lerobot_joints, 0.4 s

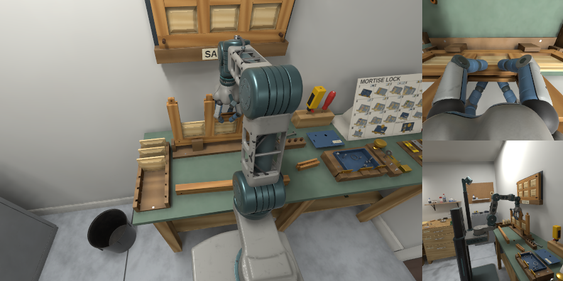R joints 2 -4 9 97 2 74 -44, 590 4 144, 1 -1 -100, 72 70 0, 35, tips 0 -27 157, 28 0 157, 0 27 157, -27 0 156. Torso joints 556. Base. Head -9 49. Camera 17 152 655, 65 -10 -75, -15 -99 0
{"j1.pos": 1.7, "j2.pos": -3.7, "j3.pos": 9.2, "j4.pos": 96.8, "j5.pos": 1.5, "j6.pos": 73.5, "j7.pos": -43.8, "grip.pos": 22, "thumb_x.pos": 0.0, "thumb_y.pos": -27.4, "thumb_z.pos": 156.5, "index_x.pos": 27.9, "index_y.pos": 0.0, "index_z.pos": 156.6, "middle_x.pos": 0.0, "middle_y.pos": 27.1, "middle_z.pos": 156.8, "ring_x.pos": -27.2, "ring_y.pos": 0.0, "ring_z.pos": 156.1, "t1.pos": 555.8, "forward.pos": 0.0, "left.pos": 0.0, "turn_left.pos": 0.0, "pan.pos": -8.6, "tilt.pos": 48.6}

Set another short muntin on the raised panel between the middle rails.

{"j1.pos": 1.9, "j2.pos": -3.3, "j3.pos": 9.4, "j4.pos": 97.0, "j5.pos": -0.2, "j6.pos": 73.4, "j7.pos": -42.7, "grip.pos": 31, "thumb_x.pos": 0.0, "thumb_y.pos": -35.3, "thumb_z.pos": 156.8, "index_x.pos": 35.9, "index_y.pos": 0.0, "index_z.pos": 156.9, "middle_x.pos": 0.0, "middle_y.pos": 36.2, "middle_z.pos": 157.2, "ring_x.pos": -35.5, "ring_y.pos": 0.0, "ring_z.pos": 156.5, "t1.pos": 555.6, "forward.pos": 0.1, "left.pos": 0.0, "turn_left.pos": 0.0, "pan.pos": -8.6, "tilt.pos": 48.6}
